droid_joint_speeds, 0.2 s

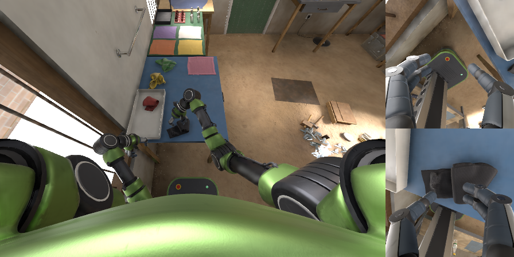R joints -25 23 81 50 -100 100, 505 97 838, -7 14 -99, 45 -88 -15, 46, tips 0 -32 146, 12 31 147, -12 31 147. L joints 36 -19 132 41 -102 112, 330 312 842, 0 0 -100, 71 -71 0, 65, tips 0 42 146, 12 -41 147, -12 -41 147. Torso joints 589. Base. Head 0 63. Camera 96 1 1575, 45 0 -89, 0 -100 0

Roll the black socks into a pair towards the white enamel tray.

[0.06, 0.02, -0.02, 0.15, -0.03, 0.01, 0.63, 0.000, 0.000, 0.000, 0.000, 0.005, 0.000, 0.000, 0.000, 0.000, 0.00, 0.00, 0.00, 0.00, 0.00, 0.00, 0.48, 0.000, 0.000, 0.000, 0.000, 0.000, 0.000, 0.000, 0.000, 0.000, 0.000, 0.000, 0.000, 0.00, 0.00, 0.00]
